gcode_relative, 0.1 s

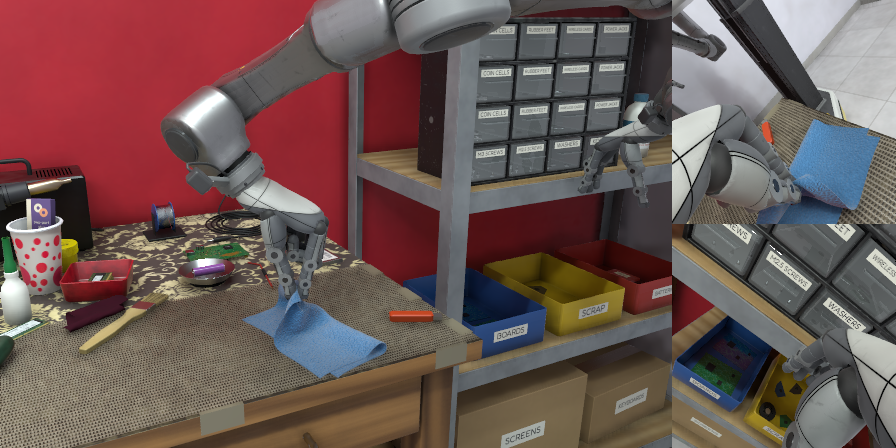R 336 17 841, 0 0 -100, 100 0 0, 104, tips 9 -10 133, 25 112 135, 7 113 135, -11 113 131. L 252 685 817, 0 -1 -100, 39 92 -1, 0, tips 17 -45 136, 19 -59 137, 7 -49 68, -12 -47 60. Camera -456 985 1148, 85 -43 -30, -45 -89 0

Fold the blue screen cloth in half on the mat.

T2 G91 G1 X7.0 Y3.3 Z-4.3 A0.1 B-0.1 C-1.0 S0.0
